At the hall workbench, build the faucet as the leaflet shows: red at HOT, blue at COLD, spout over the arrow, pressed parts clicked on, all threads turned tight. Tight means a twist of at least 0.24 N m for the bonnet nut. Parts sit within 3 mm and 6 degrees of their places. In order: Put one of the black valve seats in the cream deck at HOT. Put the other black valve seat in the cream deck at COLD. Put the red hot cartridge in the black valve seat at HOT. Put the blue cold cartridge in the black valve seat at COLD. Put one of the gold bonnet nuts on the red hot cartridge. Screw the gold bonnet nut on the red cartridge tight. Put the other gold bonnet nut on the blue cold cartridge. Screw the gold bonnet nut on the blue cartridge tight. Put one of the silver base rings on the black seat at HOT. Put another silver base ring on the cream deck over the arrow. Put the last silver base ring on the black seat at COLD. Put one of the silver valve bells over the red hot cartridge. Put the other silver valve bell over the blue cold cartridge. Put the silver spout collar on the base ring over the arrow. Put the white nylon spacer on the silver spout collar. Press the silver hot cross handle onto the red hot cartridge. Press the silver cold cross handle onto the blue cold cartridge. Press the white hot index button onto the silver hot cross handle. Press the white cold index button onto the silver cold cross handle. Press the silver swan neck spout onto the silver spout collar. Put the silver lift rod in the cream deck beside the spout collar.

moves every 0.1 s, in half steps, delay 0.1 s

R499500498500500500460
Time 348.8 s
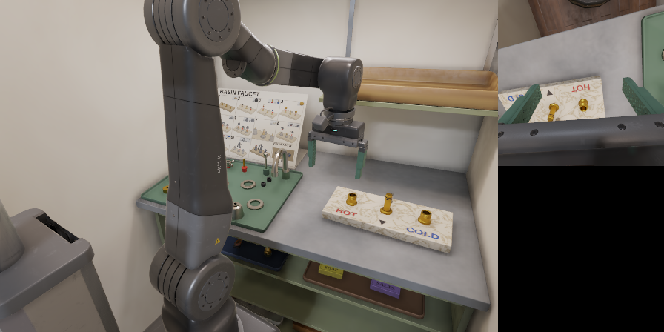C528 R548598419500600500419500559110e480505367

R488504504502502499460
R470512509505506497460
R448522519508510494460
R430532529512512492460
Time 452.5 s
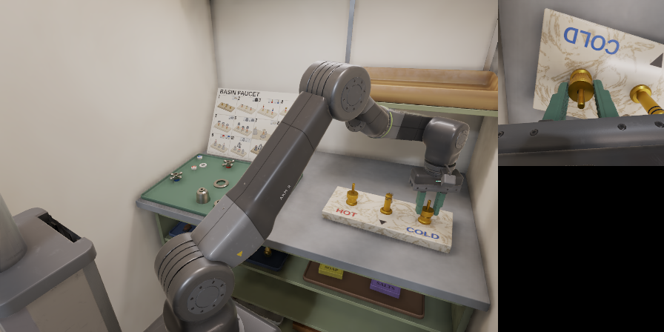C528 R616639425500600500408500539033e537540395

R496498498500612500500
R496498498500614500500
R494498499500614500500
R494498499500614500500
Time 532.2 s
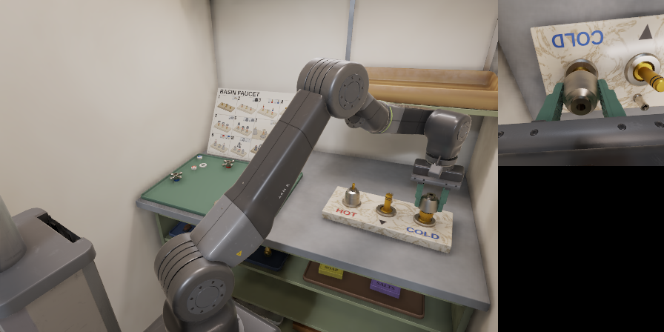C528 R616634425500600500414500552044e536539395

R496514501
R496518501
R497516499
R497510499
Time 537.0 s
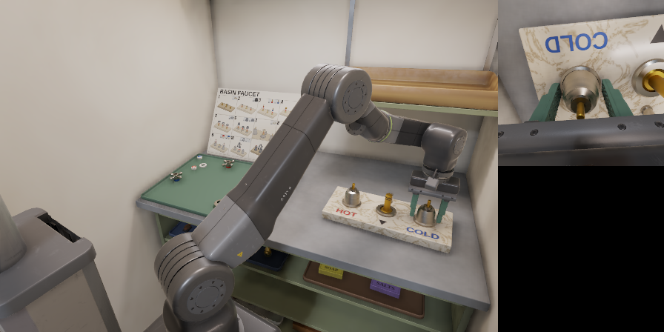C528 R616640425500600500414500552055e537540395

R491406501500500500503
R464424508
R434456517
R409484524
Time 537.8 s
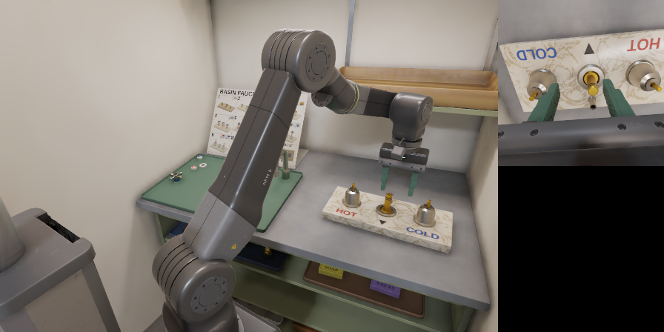C528 R589624432500600500414500552058e514522393

R392506526
R392506523
R393508525
R393508525
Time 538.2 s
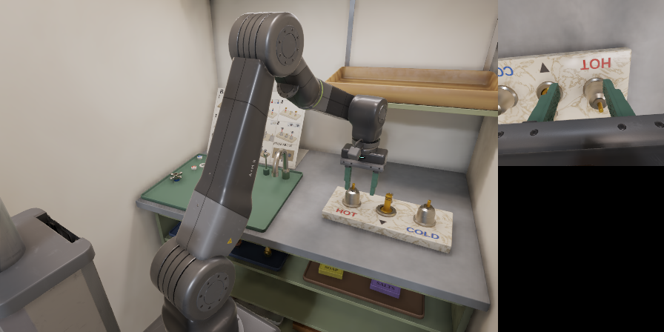C528 R566626438501600500414501552058e501516392

R393506525
R393506525
R393508525
R395508524
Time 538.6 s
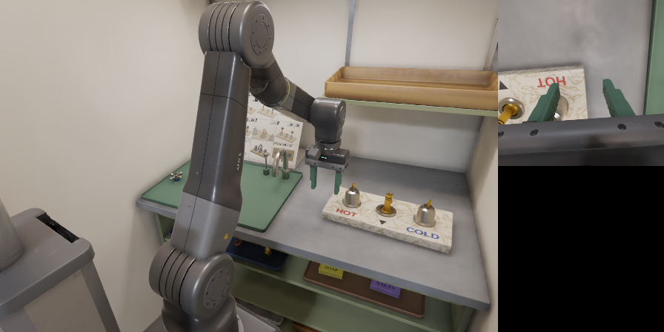C528 R543628444501600500414501552058e490512391

R395506524
R393506525
R393508525
R395508524
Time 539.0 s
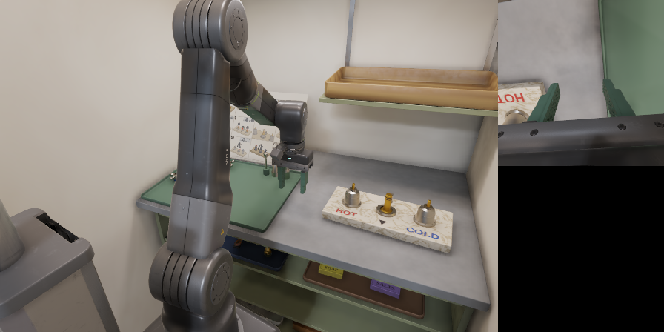C528 R520629450501600499414501552058e480511391

R396506525
R395506524
R393508525
R393508525
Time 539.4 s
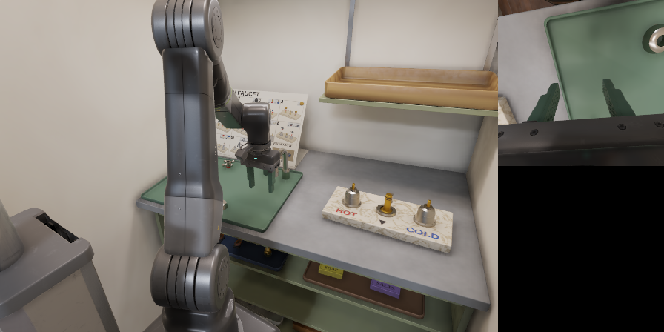C528 R497631456501600500414501552058e471510392

R396508525
R398512524
R404518523
R435530515
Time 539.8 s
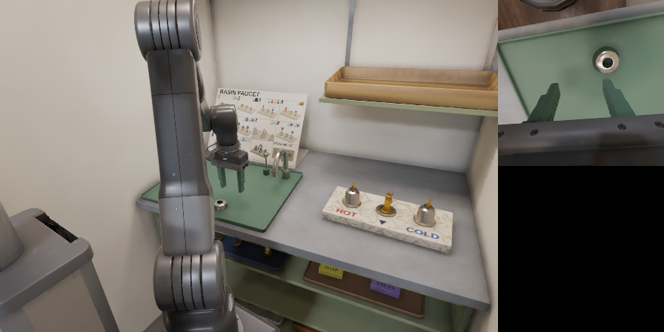C528 R474634461501600500414501552058e462512396

R468538507
R491526501
hold
hold
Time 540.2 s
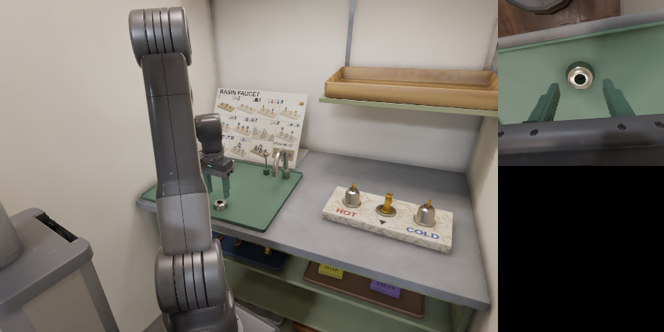C528 R467640463500600499414501552058e460514400

hold
hold
R503500498
R505500497
hold
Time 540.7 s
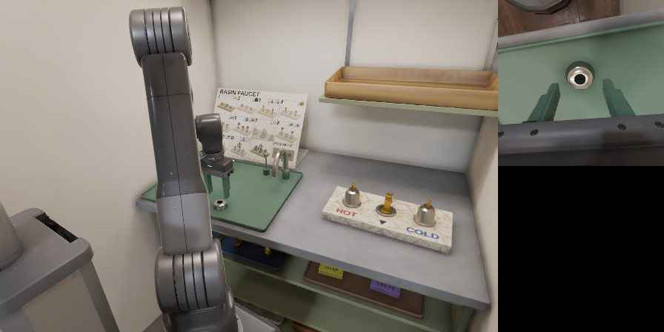C528 R467640463500600500414500552058e460514400

hold
hold
R502512499
R502528499
R502538499
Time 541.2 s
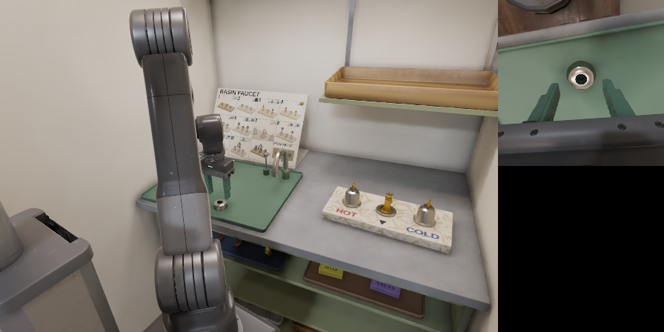C528 R468642463500600500414500552058e460515402

R502538499
R501534497
R501526497
R501514497
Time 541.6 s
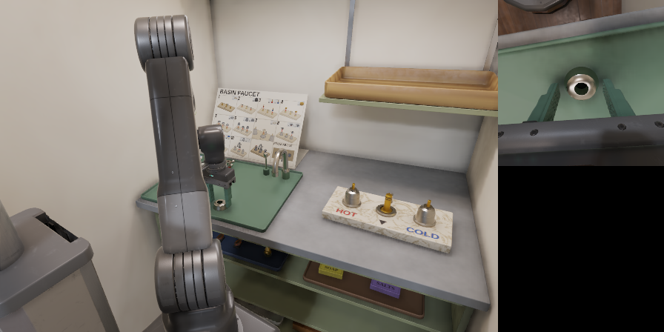C528 R468650463500600500414500552058e459518408

hold
hold
R502498499500500500476
hold
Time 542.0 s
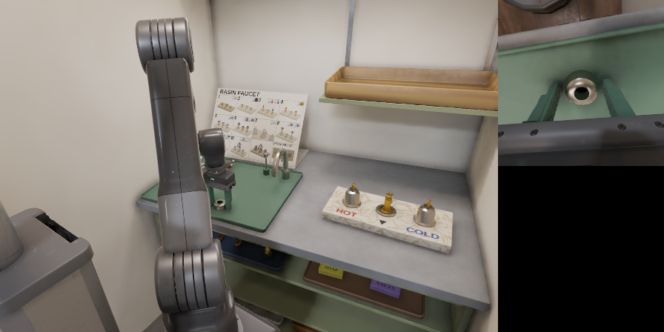C528 R468651463500600499414500552058e459519408

hold
hold
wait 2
R501478497
R505454497
